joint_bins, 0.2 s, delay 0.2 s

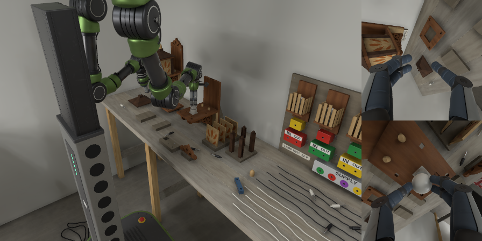R joints -31 20 77 14 -59 159, 563 100 1007, 1 0 -100, -65 -76 -1, 34, tips 0 -26 144, 12 24 145, -12 25 146. L joints 19 -15 122 -2 -98 15, 443 380 1054, 62 42 -66, -54 -38 -75, 40, tips 0 29 146, 12 -28 146, -12 -28 147. Torso joints 824. Base. Camera -337 -1033 1711, 50 71 -50, 81 -59 -3

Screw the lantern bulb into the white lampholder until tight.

129 128 127 134 126 118 37 128 128 128 128 128 128 128 128 128 128 128 128 128 128 128 81 128 128 128 128 128 128 128 128 128 128 128 128 128
